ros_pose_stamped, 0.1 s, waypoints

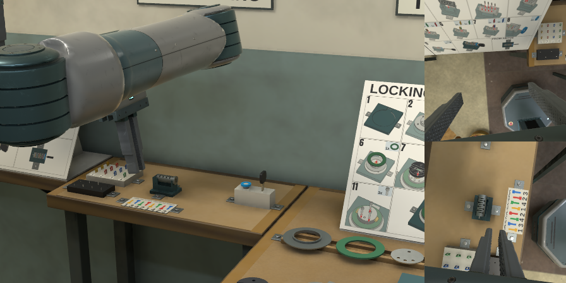R 663 -82 67, -1 -17 -99, -100 9 0, 13. L 613 272 306, 0 0 -100, 0 -100 0, 128. Camera -635 -754 590, 89 34 -31, 35 -94 -2
right_pose: {position: {x: 0.6629, y: -0.0821, z: 0.0668}, orientation: {x: 0.672, y: -0.735, z: 0.059, w: 0.064}}
right_gripper: {position: 0.0134}
left_pose: {position: {x: 0.6130, y: 0.2722, z: 0.3060}, orientation: {x: 1.000, y: 0.001, z: -0.001, w: 0.001}}
left_gripper: {position: 0.1280}

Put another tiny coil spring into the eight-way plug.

right_pose: {position: {x: 0.6339, y: -0.0163, z: 0.0388}, orientation: {x: 0.672, y: -0.735, z: 0.060, w: 0.066}}
left_pose: {position: {x: 0.6130, y: 0.2716, z: 0.3062}, orientation: {x: 1.000, y: 0.001, z: -0.001, w: 0.001}}
